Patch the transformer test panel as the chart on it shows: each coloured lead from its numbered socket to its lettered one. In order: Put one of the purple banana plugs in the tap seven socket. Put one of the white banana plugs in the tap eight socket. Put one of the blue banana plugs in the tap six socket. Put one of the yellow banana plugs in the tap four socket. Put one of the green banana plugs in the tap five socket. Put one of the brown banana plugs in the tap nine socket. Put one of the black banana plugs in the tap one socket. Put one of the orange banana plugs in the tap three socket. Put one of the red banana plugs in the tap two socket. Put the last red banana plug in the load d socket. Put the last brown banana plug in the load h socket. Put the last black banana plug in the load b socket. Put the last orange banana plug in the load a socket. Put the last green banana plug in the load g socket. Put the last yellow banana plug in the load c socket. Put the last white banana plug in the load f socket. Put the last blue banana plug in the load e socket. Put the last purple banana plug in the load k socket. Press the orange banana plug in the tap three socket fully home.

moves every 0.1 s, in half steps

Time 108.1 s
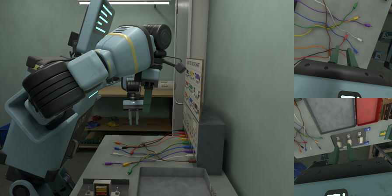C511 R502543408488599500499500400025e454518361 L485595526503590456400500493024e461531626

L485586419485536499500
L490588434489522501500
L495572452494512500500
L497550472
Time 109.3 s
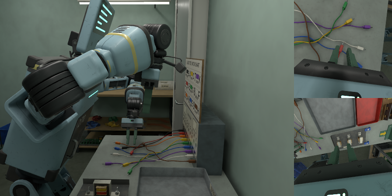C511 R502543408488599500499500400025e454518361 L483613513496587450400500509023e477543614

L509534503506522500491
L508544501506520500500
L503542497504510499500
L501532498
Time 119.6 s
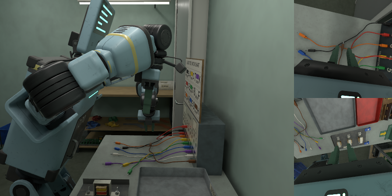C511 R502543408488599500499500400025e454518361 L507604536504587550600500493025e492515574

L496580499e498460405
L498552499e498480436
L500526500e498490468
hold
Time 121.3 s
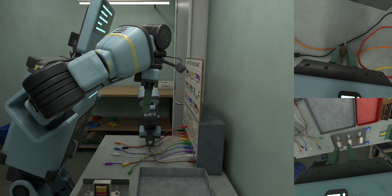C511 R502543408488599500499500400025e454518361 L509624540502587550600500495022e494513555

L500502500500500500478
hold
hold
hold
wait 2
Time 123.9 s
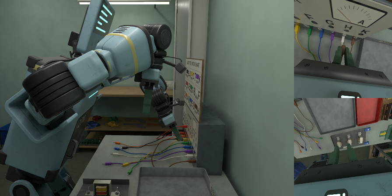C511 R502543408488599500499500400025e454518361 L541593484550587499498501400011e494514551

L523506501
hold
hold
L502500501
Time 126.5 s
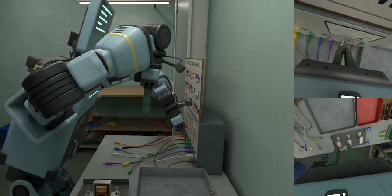C511 R502543408488599500499500400025e454518361 L550594484549587499498500400011e495517550

hold
hold
L517502499499500491500
L523502499500500487500e497496495
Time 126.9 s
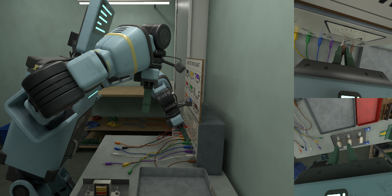C511 R501542408488599500499500400025e454518361 L550594484551586499498500400011e495517550

L527500501500500500500e500502494
L532498500499500510500
L535500501499500497500
L538504500498500480500
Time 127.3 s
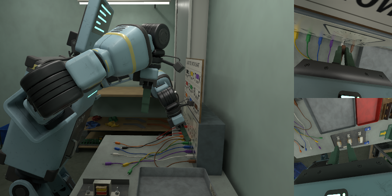C511 R501542408488599500499500400025e454518361 L550594484547588500499500400011e495518549

L540502501497502489500
L540498501498502506500
L540500501497500501500
L538502500498500487500
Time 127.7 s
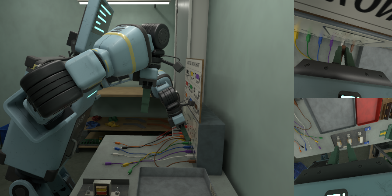C511 R501542408488599500499500400025e454518361 L550593484544590499499500400011e495519549

L525504500499500483500
L515502501e497488501
L512502502e497490501
Le499496502
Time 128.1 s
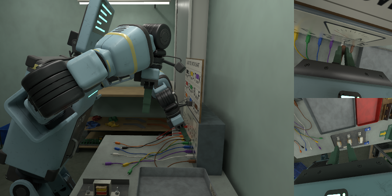C511 R502542408488599500499500400025e454517361 L550594484549587500499500400011e495516550

L513500500
hold
hold
L515500501
L519500500
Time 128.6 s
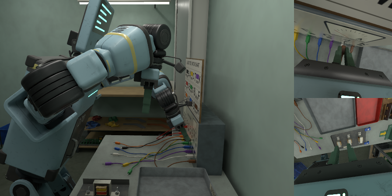C511 R501543408488599500499500400025e454517361 L550594484550587499498500400011e495517549

L529500501
L540500501
L542502501
L537502502
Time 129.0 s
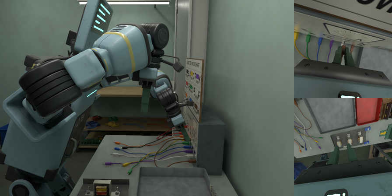C511 R500542408488599500499500400025e454517361 L550594484547588500499501400011e495518549

L525502502
L515502501
L510502501
hold
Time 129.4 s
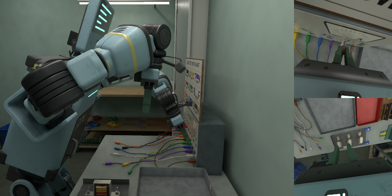C511 R502543408488599500499500400025e454517361 L550594484550587499499500400011e495517550

hold
L517502499499500491500e499496496
L521502501499500489500e496494492
L525500500500500500500
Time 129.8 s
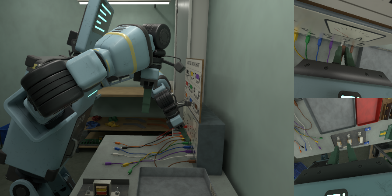C511 R501542408488599500499500400025e454518361 L550594484552585499498500400011e494516549

L529498501499500510500
L535500501498502499500
L540504501497502482500
L540502501499500489500
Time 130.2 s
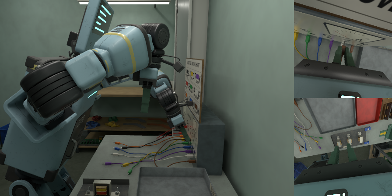C511 R500542408488599500499500400025e454518361 L550594484550587499498500400011e495517549

L540500501499500504500
L540500501498500499500
L537502502498500487500
L525504502e496490499
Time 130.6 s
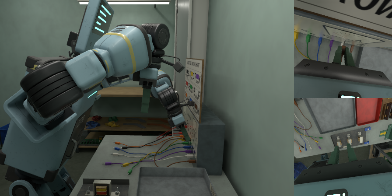C511 R501542408488599500499500400025e454518361 L550594484546589500499500400011e495518549

L514502502e495486503
L510502501e497492501
Le498496499
L510500501499500496500
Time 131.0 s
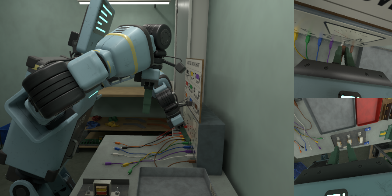C511 R502543408488599500499500400025e455518361 L550594484550587499498500400011e494516549

hold
hold
L515500501
L518500502
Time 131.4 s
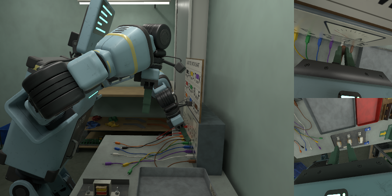C511 R501543408488599500499500400025e455518361 L550594484550587499498500400011e494515549

L529500501
L537500502
L539502502
L537502502
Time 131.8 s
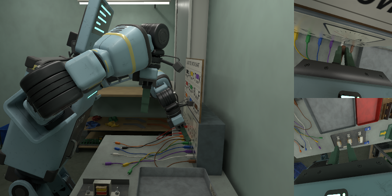C511 R500542408488599500499500400025e454518361 L550594484548588500498500400011e495517549

L525502502
L512502502
L510502501
L510500501
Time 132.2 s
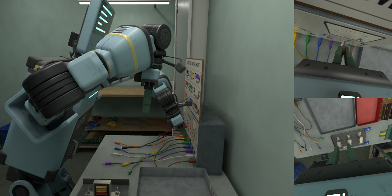C511 R502543408488599500499500400025e455518361 L550594484550587499499500400011e494516549

hold
hold
L502500501499500496500
L494500500500500494500
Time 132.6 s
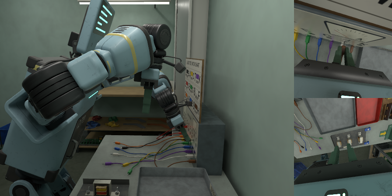C511 R502543408488599500499500400025e455518361 L550594484551586499498500400011e494516549

L489504501501500492500
L487506500499500489500
L491504501
L496502501
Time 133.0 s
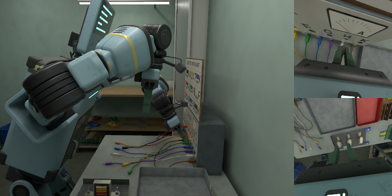C511 R502543408488599500499500400025e455518361 L548595484556583499498500400011e494514549

hold
hold
L502502501
L506502500501502498500
L510502501e498496493
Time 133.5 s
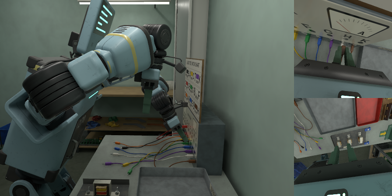C511 R502543408488599500499500400025e454518361 L549595484557582499498500400011e494514549

L511500499e498496493
L511498499e502504494
L511502499
hold
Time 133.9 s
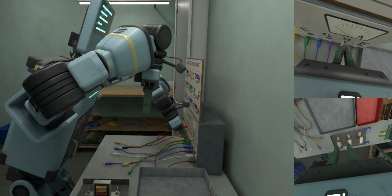C511 R502543408488599500499500400025e454518361 L551595484557582498497500400011e494515548

hold
hold
hold
L511500504
L520500502
